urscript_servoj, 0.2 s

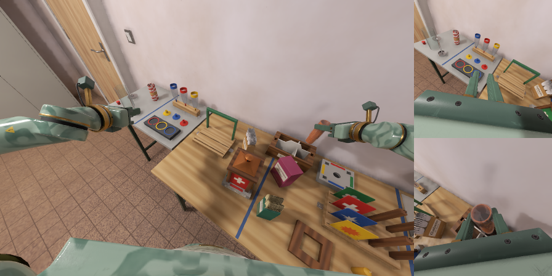R joints 56 71 -65 85 -103 27 -12, 600 -445 218, 79 22 -58, 27 -96 -1, 39. L joints 84 81 -89 138 42 -64 -89, 486 302 330, 87 -9 -49, -10 -100 0, 19. Torso joints 395. Base. Head 6 49. Camera 125 8 629, 66 7 -75, 10 -100 0
servoj([0.9823, 1.2320, -1.1348, 1.4915, -1.8010, 0.4671, -0.2122]) # right
rq_move(166) # right
servoj([1.4592, 1.4119, -1.5459, 2.4043, 0.7298, -1.1113, -1.5493]) # left
rq_move(210) # left
set_torso([0.395])
set_base([0.000, 0.000, 0.0000])
set_head([0.0988, 0.8514])

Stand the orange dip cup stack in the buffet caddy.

servoj([0.9510, 1.2095, -1.1349, 1.4532, -1.7613, 0.4286, -0.2522]) # right
rq_move(171) # right
set_base([0.000, 0.000, -0.0001])
